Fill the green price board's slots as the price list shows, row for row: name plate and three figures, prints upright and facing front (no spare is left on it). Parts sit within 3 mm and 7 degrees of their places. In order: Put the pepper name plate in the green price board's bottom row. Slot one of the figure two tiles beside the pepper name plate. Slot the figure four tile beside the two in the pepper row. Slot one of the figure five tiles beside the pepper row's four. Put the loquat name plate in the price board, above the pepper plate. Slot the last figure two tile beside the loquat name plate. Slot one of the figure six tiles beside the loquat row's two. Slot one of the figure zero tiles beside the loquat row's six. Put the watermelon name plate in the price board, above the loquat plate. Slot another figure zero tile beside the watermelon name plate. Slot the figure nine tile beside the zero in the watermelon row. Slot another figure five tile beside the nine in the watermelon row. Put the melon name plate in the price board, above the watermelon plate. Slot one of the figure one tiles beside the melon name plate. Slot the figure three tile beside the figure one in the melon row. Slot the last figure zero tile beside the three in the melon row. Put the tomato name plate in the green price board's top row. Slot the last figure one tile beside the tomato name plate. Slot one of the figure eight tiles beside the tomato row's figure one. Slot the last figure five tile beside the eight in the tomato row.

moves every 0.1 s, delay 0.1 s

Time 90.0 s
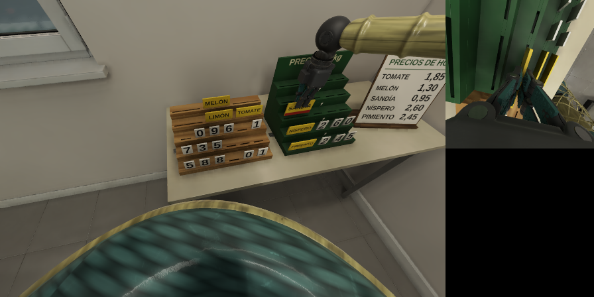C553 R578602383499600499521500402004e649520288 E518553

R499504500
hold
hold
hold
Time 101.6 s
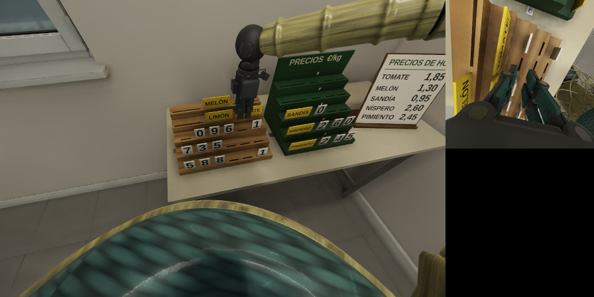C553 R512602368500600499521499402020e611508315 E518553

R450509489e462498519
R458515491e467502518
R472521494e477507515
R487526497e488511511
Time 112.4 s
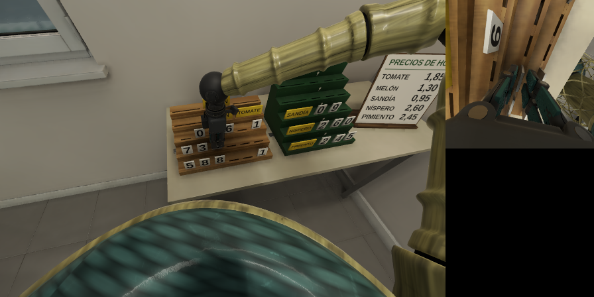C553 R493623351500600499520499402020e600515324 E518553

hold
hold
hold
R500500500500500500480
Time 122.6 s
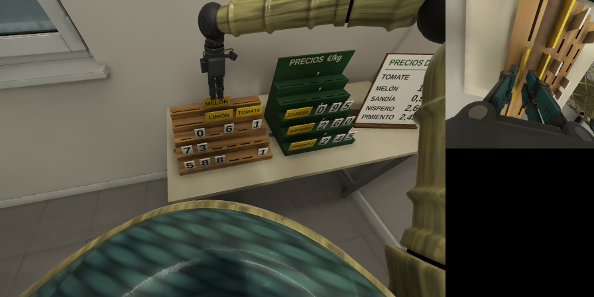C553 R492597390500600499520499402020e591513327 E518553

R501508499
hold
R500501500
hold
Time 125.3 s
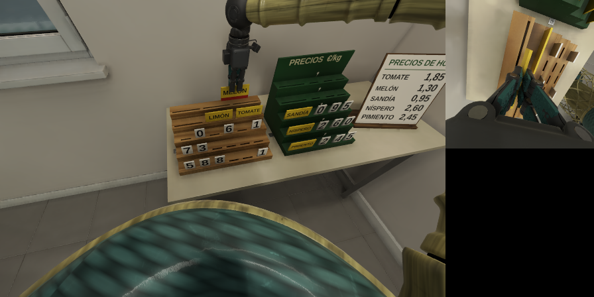C553 R514589392499600500521500402004e606511319 E518553

R555497503e535504480
R556497503e533504480
R555496503e532504479
R554496503e530505480
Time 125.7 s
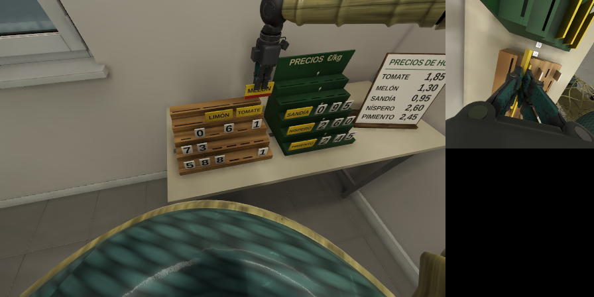C553 R538587393499600500521500402004e622512310 E518553

R555497503e529506480
R555498503e527507480
R551499503e523507482
R545502503e520507485
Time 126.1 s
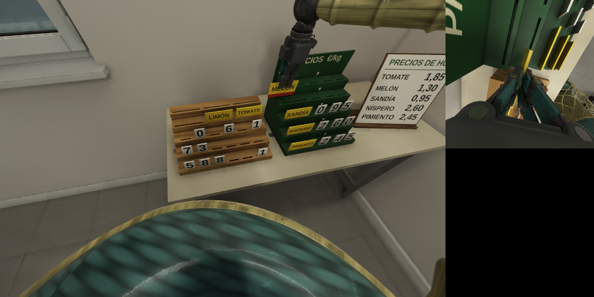C553 R564586395499600500521500402004e637516299 E518553

R536507502e516508489
R524514501
R513515501
R504511501
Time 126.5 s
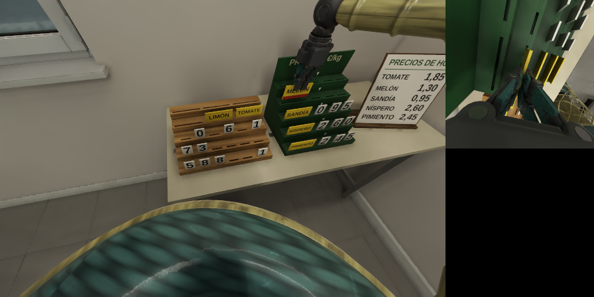C553 R575591395499600500520500402004e642519296 E518553

R500506500
hold
hold
R500500500
hold
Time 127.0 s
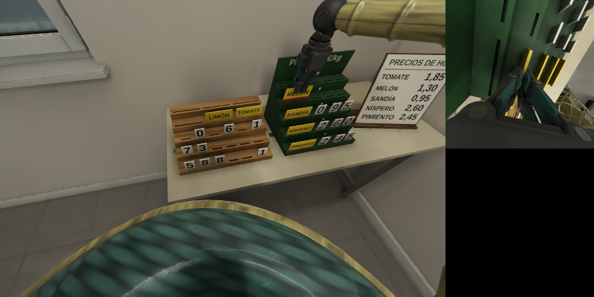C553 R576593395500600500521500402004e643520296 E518553

hold
hold
R499500500
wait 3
R499500500499500500500
R499501500
R499504500
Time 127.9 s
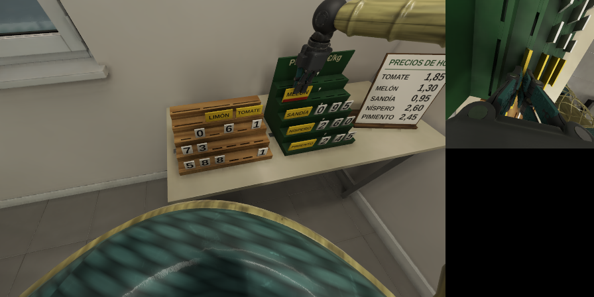C553 R576593395499600499520499402004e643520296 E518553

R500507499
R500510499
R500511500e502507502
R499508500
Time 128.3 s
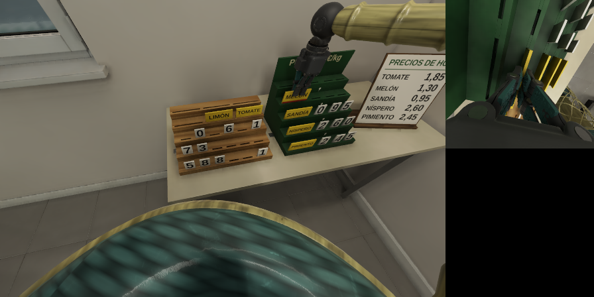C553 R576597395500600499521499402004e643521297 E518553

hold
hold
hold
R500500500500500500514
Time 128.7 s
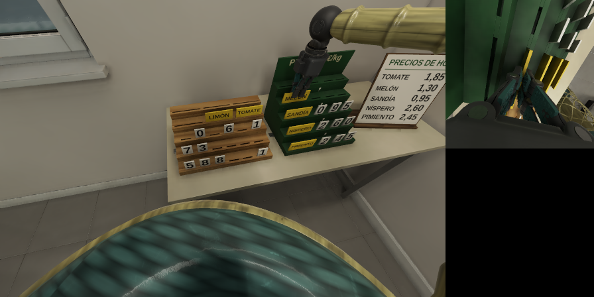C553 R576598395500600499521499402004e643522297 E518553

hold
hold
hold
R500499500
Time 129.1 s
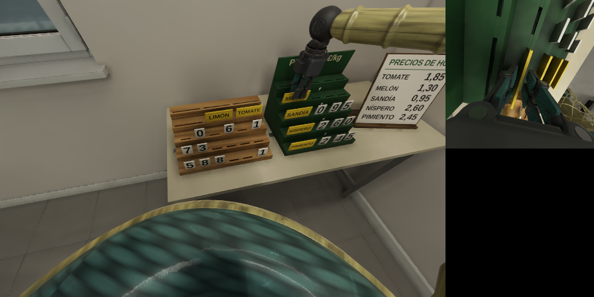C553 R576598395500600499521499402020e643522297 E518553

R500495500
R499489500
R498479499
R495474495e498490496
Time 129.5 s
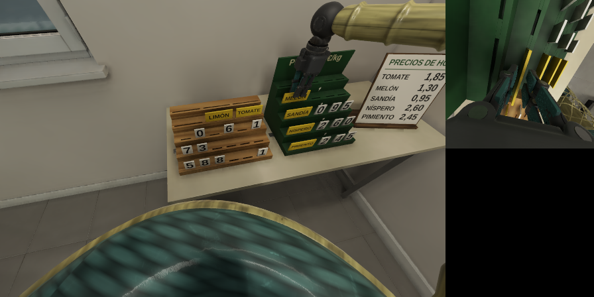C553 R576594395500600499521499402020e643520296 E518553

R487480485e500490493
R477492475e501491493
R468502468e500492494
R462509465e498493498
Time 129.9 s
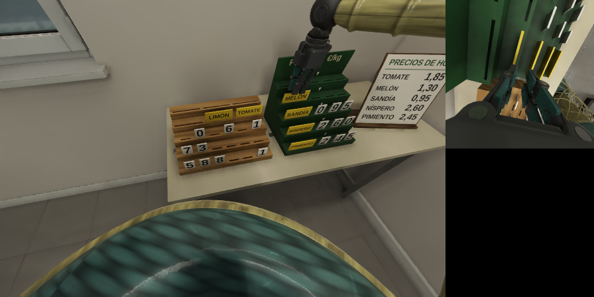C553 R569589388500600499521499402020e643517294 E518553

R456515468e493495505
R453516475e487496512
R450519483e480498520
R450522489e475500525
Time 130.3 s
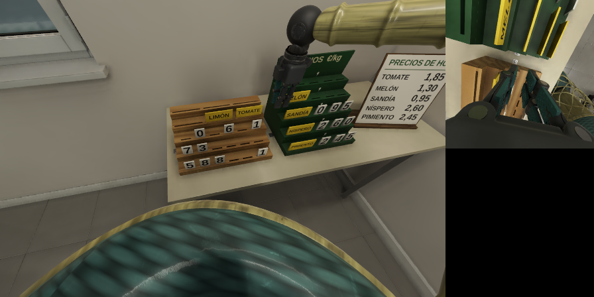C553 R550595375500600499521499402020e640514296 E518553

R460530495e478506525
R472537498500500501500e484512522
R486536500e493514515
R496530500e498514510
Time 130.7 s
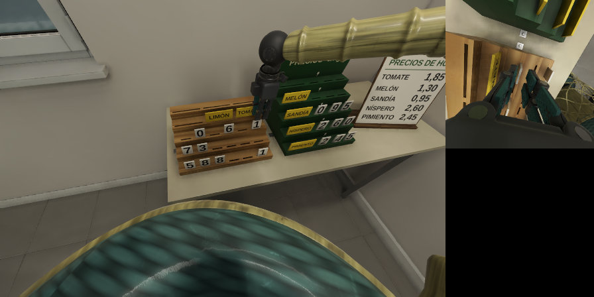C553 R535608373500600499521499402020e630516306 E518553

R500520499e501510505
R500513499
R499506500
hold
